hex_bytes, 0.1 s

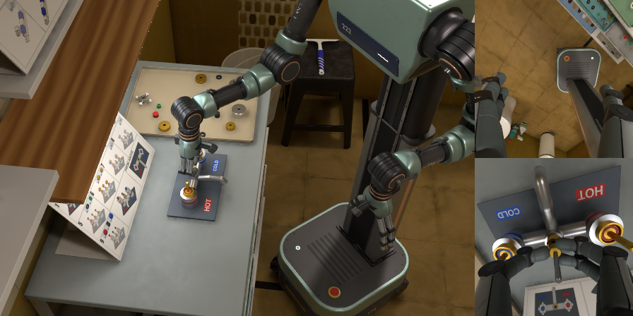R -143 1311 1078, 0 100 0, -30 0 -95, 7, tips 0 -13 129, 12 10 131, -12 11 131. L 351 1277 851, 0 100 2, -48 -2 88, 126, tips 0 75 145, 12 -74 147, -12 -74 147. Base. Camera 2244, 0 76 65, 100 1 0

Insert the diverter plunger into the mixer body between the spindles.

8037FA813800800800F9C800800800800800800800800800800800800800800800000800800800800800800800800800800800800
